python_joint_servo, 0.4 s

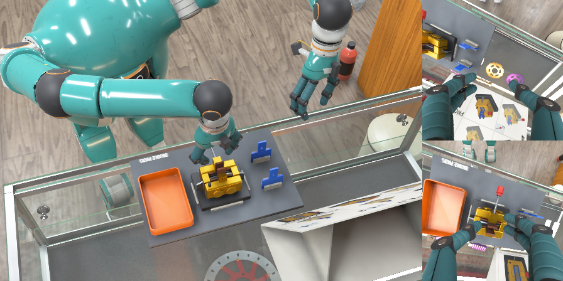R joints 142 33 -97 57 -46 93 140, 530 32 133, -14 12 -98, -3 99 12, 37, tips 0 -27 145, 12 27 147, -12 27 146. L joints 151 73 -111 77 -55 87 124, 570 270 179, 14 -14 -98, -7 99 -15, 56, tips 0 37 146, 12 -36 147, -12 -36 147. Torso joints 408. Camera 1065 -325 1054, -50 32 -81, 55 83 -1
right.servo_j([2.476, 0.568, -1.691, 0.994, -0.798, 1.631, 2.451])
right.gripper.move(0.037)
right.move_thumb(0.000, -0.027, 0.145)
right.move_index(0.012, 0.027, 0.147)
right.move_middle(-0.012, 0.027, 0.146)
left.servo_j([2.633, 1.280, -1.946, 1.344, -0.958, 1.518, 2.163])
left.gripper.move(0.056)
left.move_thumb(0.000, 0.037, 0.146)
left.move_index(0.012, -0.036, 0.147)
left.move_middle(-0.012, -0.036, 0.147)
torso.move(0.408)

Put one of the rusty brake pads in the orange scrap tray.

right.servo_j([2.465, 0.564, -1.687, 0.959, -0.793, 1.638, 2.436])
right.move_thumb(0.000, -0.028, 0.145)
right.move_middle(-0.012, 0.026, 0.146)
